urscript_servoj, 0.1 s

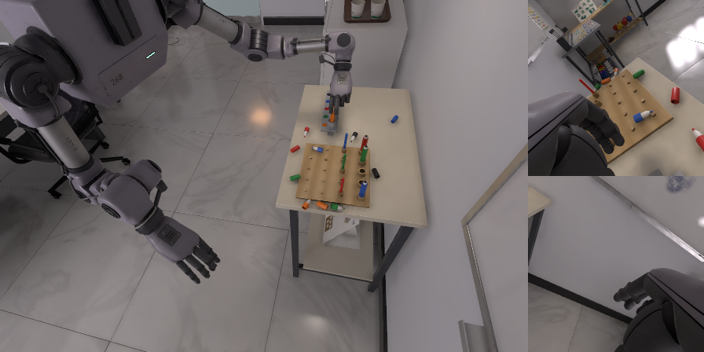R joints -11 4 136 2 -88 3, 379 -281 208, 0 0 -100, 100 0 0, 96, tips 15 -12 123, 26 105 124, 5 106 125, -16 106 122, -40 102 103. L joints 25 39 67 71 -94 -85, 480 476 135, 0 1 -100, -26 96 1, 37, tips 15 -20 124, 23 -72 125, 5 -72 125, -11 -40 66, -27 -37 59. Torso joints 518. Base. Camera 726 -431 849, -36 52 -77, 88 46 -10
servoj([-0.1928, 0.0634, 2.3812, 0.0390, -1.5428, 0.0450]) # right
rq_move(0) # right
set_thumb([0.015, -0.012, 0.123]) # right
set_index([0.026, 0.105, 0.124]) # right
set_middle([0.005, 0.106, 0.125]) # right
set_ring([-0.016, 0.106, 0.122]) # right
set_little([-0.040, 0.102, 0.103]) # right
servoj([0.4321, 0.6740, 1.1706, 1.2473, -1.6479, -1.4876]) # left
rq_move(157) # left
set_thumb([0.015, -0.020, 0.124]) # left
set_index([0.023, -0.072, 0.125]) # left
set_middle([0.005, -0.072, 0.125]) # left
set_ring([-0.011, -0.040, 0.066]) # left
set_little([-0.027, -0.037, 0.059]) # left
set_torso([0.518])
set_base([0.000, 0.000, 0.0000])

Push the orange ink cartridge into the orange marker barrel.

servoj([-0.1936, 0.0686, 2.3804, 0.0418, -1.5409, 0.0483]) # right
servoj([0.4285, 0.6594, 1.2283, 1.2371, -1.5941, -1.3453]) # left
rq_move(177) # left
set_thumb([0.015, -0.025, 0.124]) # left
set_index([0.023, -0.070, 0.125]) # left
set_middle([0.005, -0.069, 0.125]) # left
set_ring([-0.011, -0.040, 0.065]) # left
set_little([-0.027, -0.037, 0.060]) # left
set_base([0.000, 0.000, 0.0002])
